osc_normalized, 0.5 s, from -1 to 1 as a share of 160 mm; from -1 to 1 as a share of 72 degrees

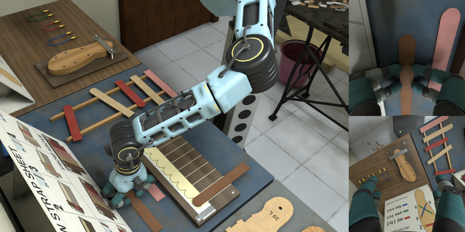R 489 -27 1149, 0 0 -100, 0 100 0, 112, tips 19 -66 131, 19 66 131, -19 66 131, -19 -66 131. L 432 523 813, 0 0 -100, -89 -45 0, 16, tips 19 16 109, 19 -16 109, -19 -17 109, -19 16 109. Base. Camera 474 974 1590, -21 -66 -72, -97 24 6

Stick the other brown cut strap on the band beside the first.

[0.002, 0.002, -0.001, 0.000, 0.000, 0.000, -1.00, 0.000, 0.000, 0.000, 0.000, 0.000, 0.000, 0.000, 0.000, 0.000, 0.000, 0.000, 0.000, -0.021, 0.000, 0.075, 0.000, -0.001, 0.020, 0.99, 0.000, -0.039, -0.023, 0.000, 0.056, -0.033, 0.000, 0.061, -0.034, 0.000, -0.035, -0.034, 0.000, 0.000, 0.000]
